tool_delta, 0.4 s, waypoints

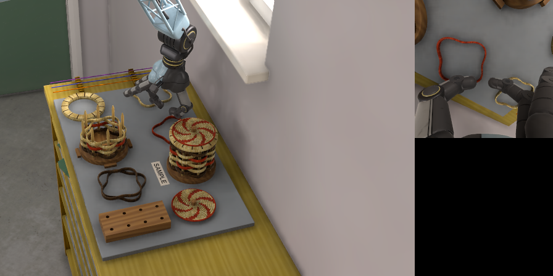R -42 1253 1587, -9 99 5, -84 -10 53, 22, tips 0 -27 158, 30 122 159, 0 19 160, -30 124 157. Base. Camera 1315, 4 65 76, 100 -7 0

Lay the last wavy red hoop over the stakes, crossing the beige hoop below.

R500500501500500500492t500505499i500502498m500496499r500500500 B500500500
